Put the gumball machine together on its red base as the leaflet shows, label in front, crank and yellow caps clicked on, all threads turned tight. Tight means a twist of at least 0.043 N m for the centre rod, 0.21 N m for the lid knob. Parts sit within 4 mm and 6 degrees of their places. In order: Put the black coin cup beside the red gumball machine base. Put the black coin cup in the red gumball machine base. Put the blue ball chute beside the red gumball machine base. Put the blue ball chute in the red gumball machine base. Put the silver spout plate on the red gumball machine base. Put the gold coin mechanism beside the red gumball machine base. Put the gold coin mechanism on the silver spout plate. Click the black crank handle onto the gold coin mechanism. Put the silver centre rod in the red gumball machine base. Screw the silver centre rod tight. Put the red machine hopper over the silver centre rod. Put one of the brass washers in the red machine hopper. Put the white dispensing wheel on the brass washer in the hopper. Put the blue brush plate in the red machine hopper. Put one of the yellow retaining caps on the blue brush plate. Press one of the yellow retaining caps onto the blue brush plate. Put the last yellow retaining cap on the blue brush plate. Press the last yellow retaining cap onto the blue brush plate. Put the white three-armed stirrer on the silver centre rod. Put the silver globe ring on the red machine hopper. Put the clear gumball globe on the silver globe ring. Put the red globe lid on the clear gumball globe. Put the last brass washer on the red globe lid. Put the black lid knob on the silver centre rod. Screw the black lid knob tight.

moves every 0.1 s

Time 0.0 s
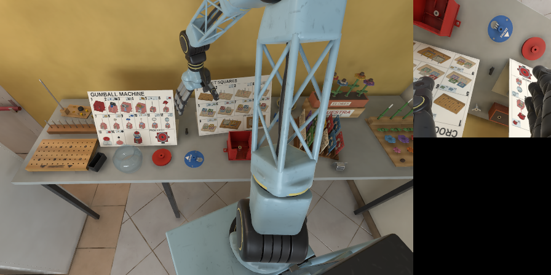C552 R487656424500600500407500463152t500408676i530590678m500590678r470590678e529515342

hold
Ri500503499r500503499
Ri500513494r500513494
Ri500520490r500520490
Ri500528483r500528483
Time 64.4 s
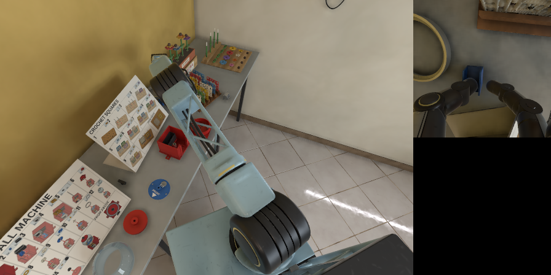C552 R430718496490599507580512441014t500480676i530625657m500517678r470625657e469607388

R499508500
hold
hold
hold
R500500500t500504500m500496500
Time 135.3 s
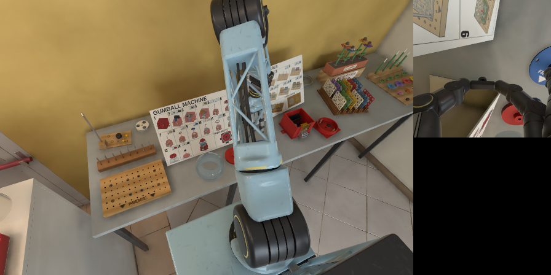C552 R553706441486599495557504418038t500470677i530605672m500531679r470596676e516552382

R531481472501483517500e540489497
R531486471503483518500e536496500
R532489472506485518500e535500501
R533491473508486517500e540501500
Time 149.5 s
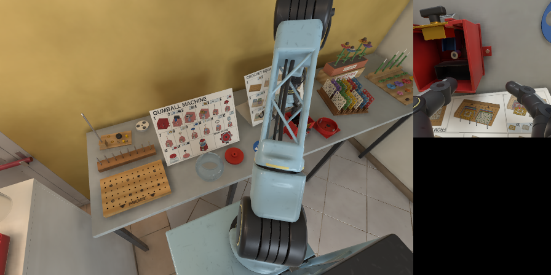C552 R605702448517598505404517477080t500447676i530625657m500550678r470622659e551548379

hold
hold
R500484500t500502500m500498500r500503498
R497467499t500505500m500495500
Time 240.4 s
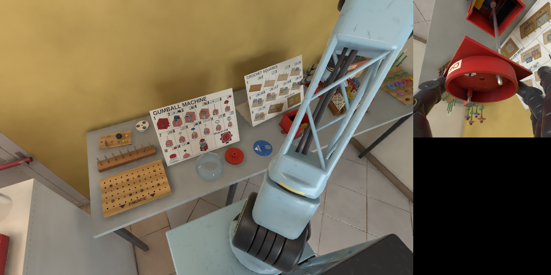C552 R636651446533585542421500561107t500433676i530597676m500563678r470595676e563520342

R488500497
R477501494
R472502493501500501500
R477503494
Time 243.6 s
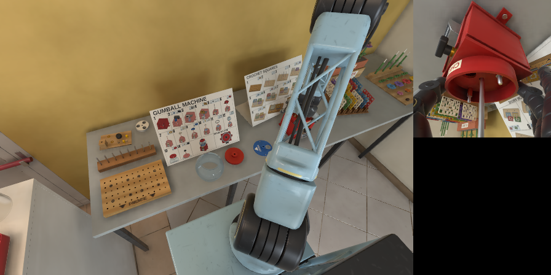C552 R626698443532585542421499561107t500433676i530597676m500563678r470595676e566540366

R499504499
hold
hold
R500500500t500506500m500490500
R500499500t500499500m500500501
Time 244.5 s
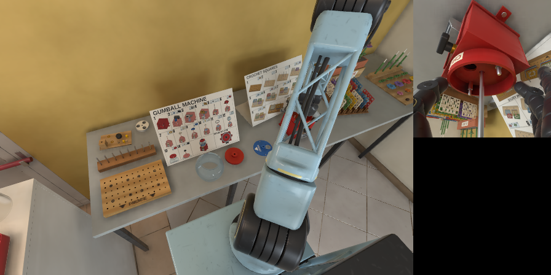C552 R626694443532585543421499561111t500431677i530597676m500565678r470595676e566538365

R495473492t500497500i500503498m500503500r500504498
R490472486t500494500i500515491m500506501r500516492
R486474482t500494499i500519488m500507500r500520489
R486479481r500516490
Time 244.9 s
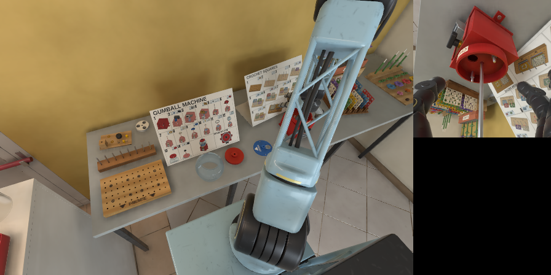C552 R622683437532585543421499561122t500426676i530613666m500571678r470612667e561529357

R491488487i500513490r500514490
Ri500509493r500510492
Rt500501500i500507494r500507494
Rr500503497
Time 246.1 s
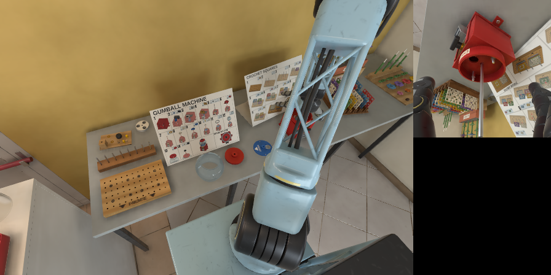C552 R620681435532585542421499561152t500408676i530622660m500591678r470624657e559526354

hold
R487490501499498500500t500501500i500503497m500498500
R473480502498495501500t500505500m500495500
R457471502497493501500t500508500m500492500
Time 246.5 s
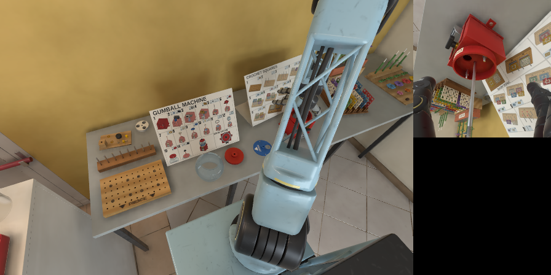C552 R613676435529586542418500558152t500411676i530621660m500586679r470624657e556523351

R449470501496492501500t500510500m500491500
R442471502496491501500t500510499m500490499
R439473501496490502500t500509499m500490499e469482475
R437475500496490502500t500507499m500490499e470485476
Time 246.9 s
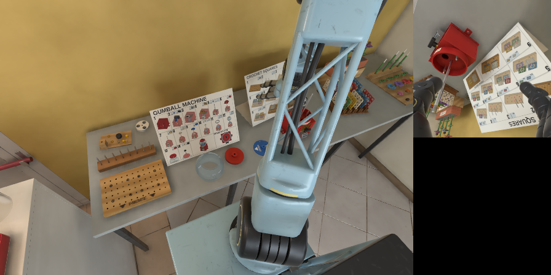C552 R589664436523588541411501547127t500423676i530621660m500573678r470624657e543515341

R435478501495490502500t500506500m500490500e472487478
R435480502495490501500t500506500m500489500e475490481
R434482503495490501500t500507500m500489500e478492483
R434484504496490501500t500508500m500489500
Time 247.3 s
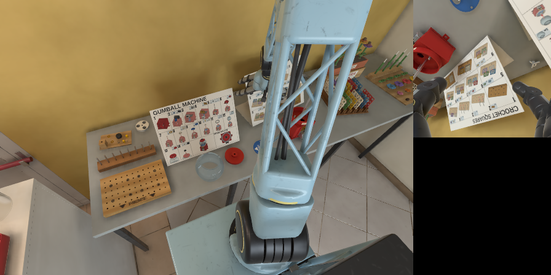C552 R562656437516591538406502533107t500430676i530621660m500560678r470624657e532511333

R433485505496491501500t500508500m500489500
R433487505495491501500t500509500m500488500
R433489505495490501500t500509500m500488496
R434491506495490501500t500509500m500488491
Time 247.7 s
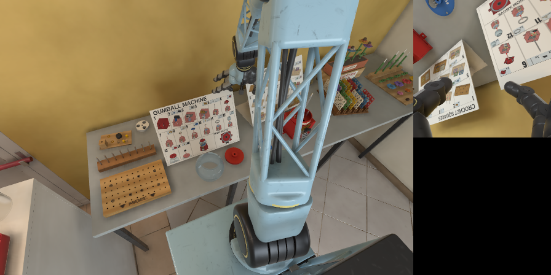C552 R534651439510593535402503520083t500439676i530621660m500545676r470624657e525509329

R433492505496491502500t500509500m500489486
R433493505496491501500t500509500m500490487
R432495505496490501500t500509499m500490491
R432497505495490501500t500510494m500490496
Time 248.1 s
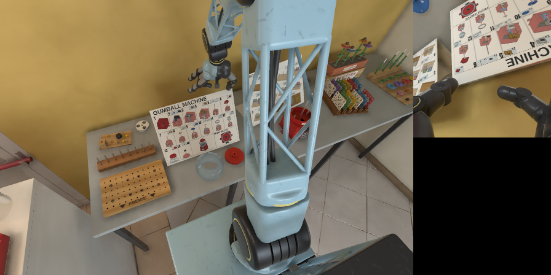C552 R506648442505595530400503507059t500449676i530621660m500532661r470624657e518510330

R433499505495491501500t500511489m500491498
R433501504496491501500t500511485m500490500
R432502503496490501500t500510487m500495500
R432504503496490500500t500510492m500495500
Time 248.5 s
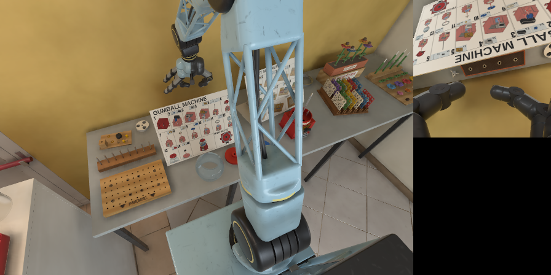C552 R478649443501597524400503493035t500464660i530621660m500522660r470624657e511514336

R433507502496490500500t500508497m500496500e473515518
R433510501496491500500t500506499
R433512500496491501500t500505500
R434515499496491500500t500506500
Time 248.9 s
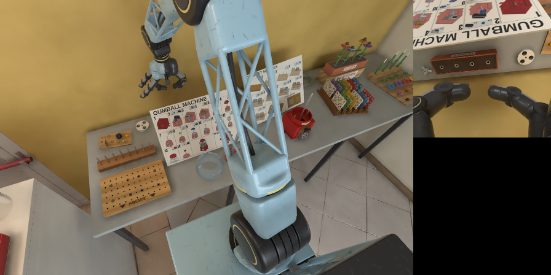C552 R450653443499598518402503480024t500471658i530621660m500519660r470624657e499521344

R436518498496491500500t500505500
R435521496496491500500t500505500
R437523495496491500500t500505500
R438527494496490500500t500501500i500503497m500498499
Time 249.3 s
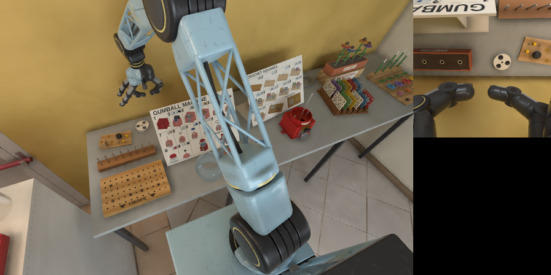C552 R424662442499599512406502467018t500477658i530621660m500518660r470624657e487533353

R440530493496490500500t500503498i500501499m500493497r500496504
R441533492496491500500t500502500i500504496m500501500r500501500
R443534492496491500500m500502501
R444537490496491499500i500503497
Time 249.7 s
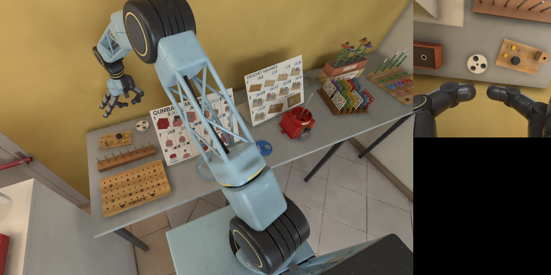C552 R400676438499600505411501455016t500479658i530620661m500518660r470624658e473548361

R446539490496491499500i500503497
R447542489497492500500e463549509
R450544489498494500500i500503497
R452546488499496500500i500503497
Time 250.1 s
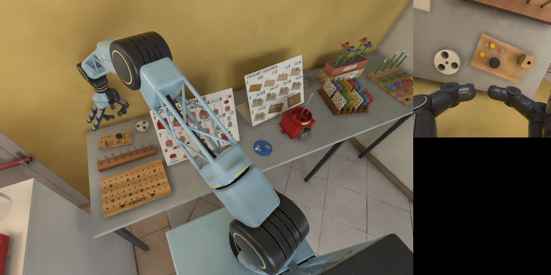C552 R378693434501600500416500446016t500479658i530618663m500518660r470623658e457569366

R454546489i500503497
R459545490i500504497
R464543492
R471538494
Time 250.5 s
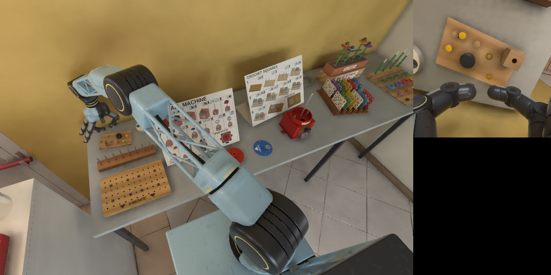C552 R361712430501600499417500445016t500479658i530619662m500518660r470623658e445592365

R478532496i500505496
R489519499i500505496
Ri500504496
hold
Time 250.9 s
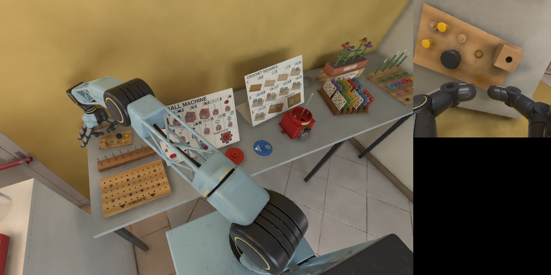C552 R357718429500600500417500445016t500479658i530622659m500518660r470623658e441603365

Ri500503497
R500502500i500503497
R501511500
R502519501
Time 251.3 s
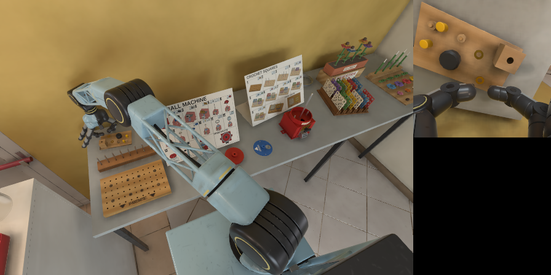C552 R357721429500600500417500445016t500479658i530621660m500518660r470623658e441603365

R502522501
R501516501i500503497
R500508500
hold
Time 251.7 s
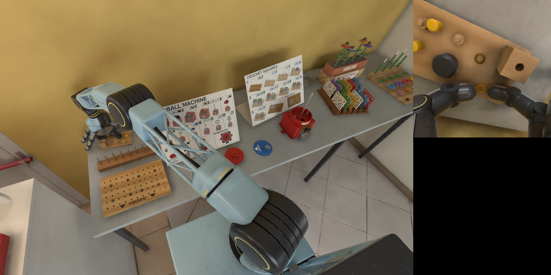C552 R357726430500600500417500445016t500479658i530620661m500518660r470623658e440608365

R500501500i500503497
hold
Rt500502500i500505495m500498500
Rt500505500m500495500
hold
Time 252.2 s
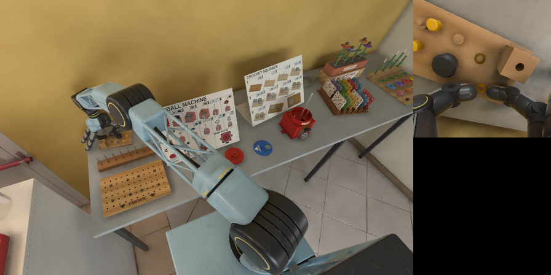C552 R358727430500600500417500445011t500482658i530619662m500515660r470623658e440608365

Rt500504500m500495500
Rt500503500m500495500
Rt500500499m500498499r500501499
Rt500501498i500502498m500496497r500498502
Ri500498501m500496497r500494505
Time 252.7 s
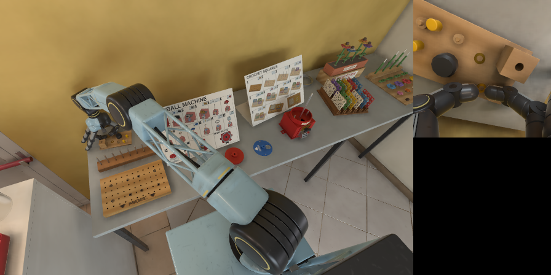C552 R358726430500600500417500445008t500483658i530618662m500514660r470622659e440608365

Rt500503499i500496503m500495498r500492506
Ri500497502r500493506
Ri500499501r500496503
R500500500
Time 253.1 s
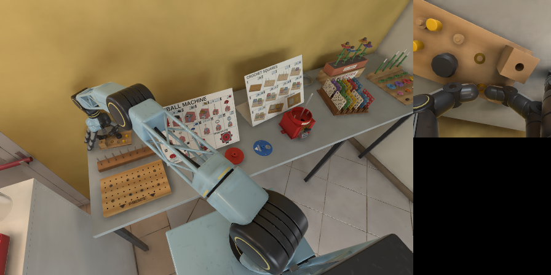C552 R358726430500600500417500445008t500483658i530610669m500513660r470612667e440608365

hold
R500499500i500500499r500498501
R500491500
R501480500i500499500r500497502
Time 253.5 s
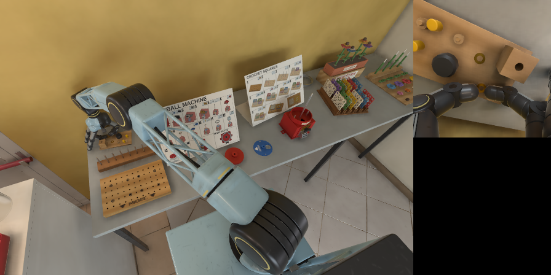C552 R358726429500600500417500445007t500483658i530610669m500513660r470610669e441607365

R504464500i500494504r500496503
R508455500i500492505r500496503
R515448502r500498501
R524446504i500497501r500502499
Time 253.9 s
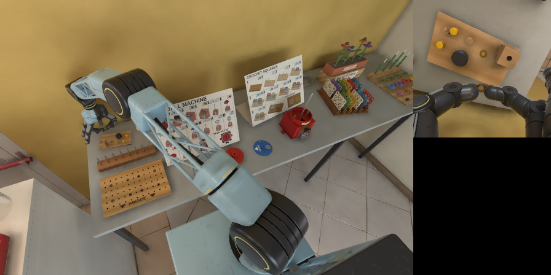C552 R361709430500600500417500445007t500483658i530603672m500513660r470606671e444592365

R534445507i500498501r500502498
R541446508i500498501r500500499
R548450509499502499500
R553454509499504499500r500496502
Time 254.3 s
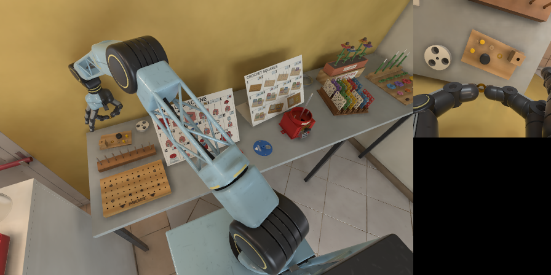C552 R376687433499600501416500445007t500483658i530601673m500513660r470607670e457568364

R557459510499505499500r500493504
R560463510499504499500
R562468509499504499500
R564471509499504499500
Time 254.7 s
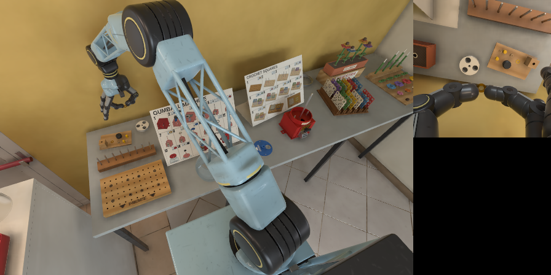C552 R400672436499600501413500451007t500483658i530601674m500513660r470600674e473550362

R566474508499505499500
R567477508499505499500
R567480507499504499500e535472490
R568482507499504499500e534474489
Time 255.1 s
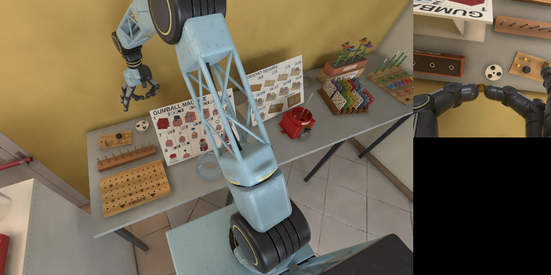C552 R427662439499600500410500456007t500483658i530601674m500513660r470600674e489536359

R569484507500504499500e534477489
R569486507500504500500e534480490
R569488506499504500500
R569489505499505499500
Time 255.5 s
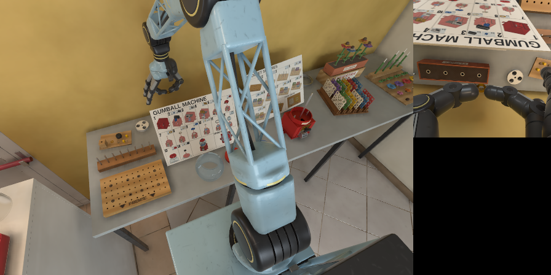C552 R455656441499600500408499461007t500483658i530601674m500513660r470600674e503527354

R569490505499505499500
R569490505500504499500
R569492504500504500500
R569493504500504500500
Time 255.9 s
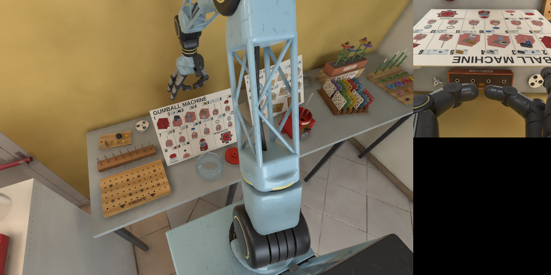C552 R484652443499600501406500467007t500483658i530601674m500513660r470600674e516521350

R569494504499504499500
R569495504499504499500
R569496504500504499500
R570496503500505500500
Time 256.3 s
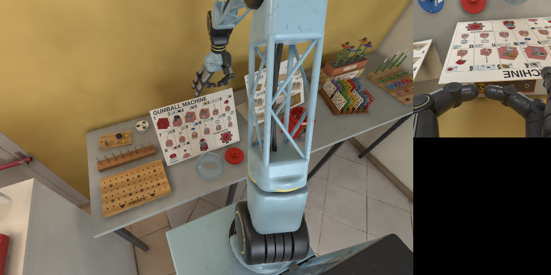C552 R513650445500600500404500473007t500483658i530601674m500513660r470600674e527519348

R570496502500505500500
R569497503500504499500
R569499503500504499500
R569500503500504499500
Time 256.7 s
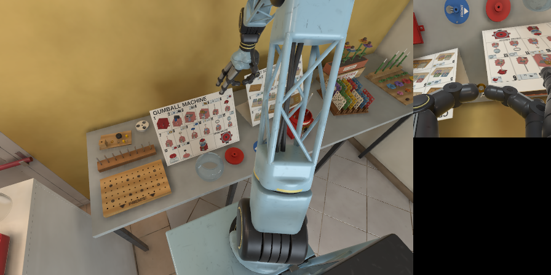C552 R541649445500600500402500479007t500483658i530601674m500513660r470600674e537518347

R570501502500504500500e521504505
R570501502500504500500
R569502502500505499500
R570503501500504499500
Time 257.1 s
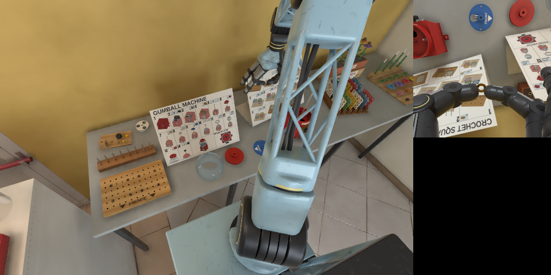C552 R570649446500600500401500485007t500483658i530601674m500513660r470600674e547521349

R570505500500503499500
R569506500500502500500
R568509499
R567510499
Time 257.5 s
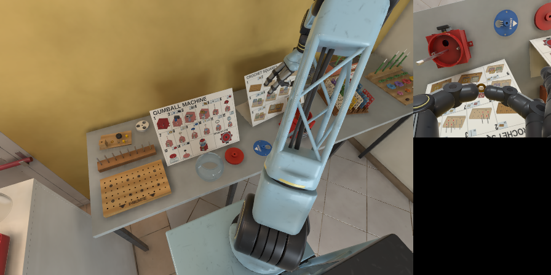C552 R599652446499600499401499488007t500483658i530601674m500513660r470600674e559526353

R562512498
R555513498501501499500
R545513497
R534510497
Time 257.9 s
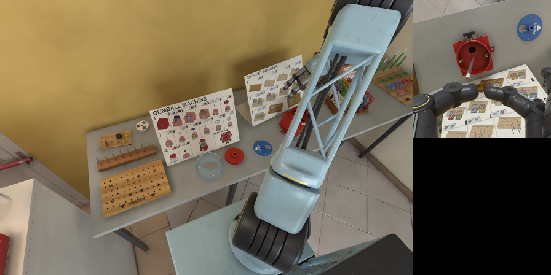C552 R622657445499600500401499488007t500483658i530601674m500513660r470600674e571533357

R518506498
R506502499
hold
hold
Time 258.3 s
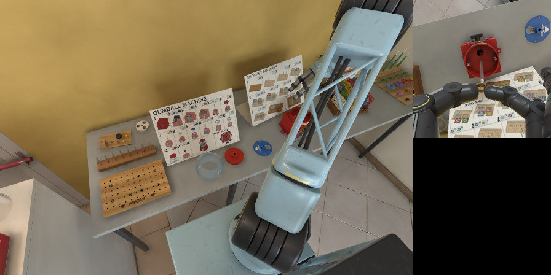C552 R627659444500600500401500488007t500483658i530601674m500513660r470600674e574534357

R499503501498500500500
R499507502496500500500
R498510502496500500500
R499509501
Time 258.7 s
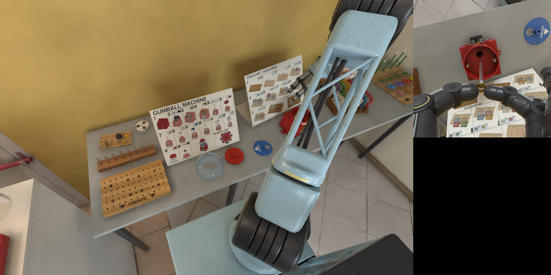C552 R626661444500600496401499488007t500483658i530601674m500513660r470600674e574537360

hold
hold
hold
R500515500
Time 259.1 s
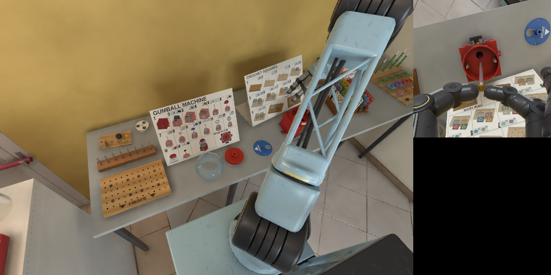C552 R626662444500600496401499488007t500483658i530601674m500513660r470600674e574537360

R500530500
R499541500
R500539501e504516515
R499534500
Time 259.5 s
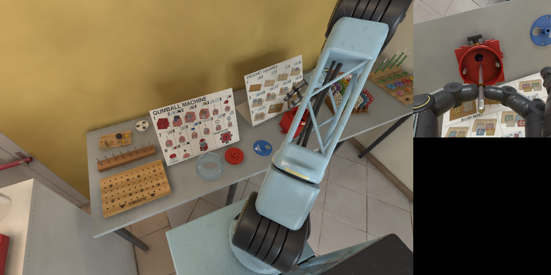C552 R626676445500600495401499488005t500483658i530601674m500512659r470600674e576543365

R499528500
R499520500
R499513500
hold
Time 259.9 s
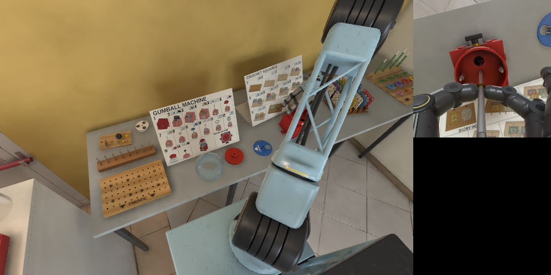C552 R626686445500600495401499488005t500483658i530601674m500512659r470600674e577547369

R500502500
hold
hold
Rm500497499
Rt500501500m500499500
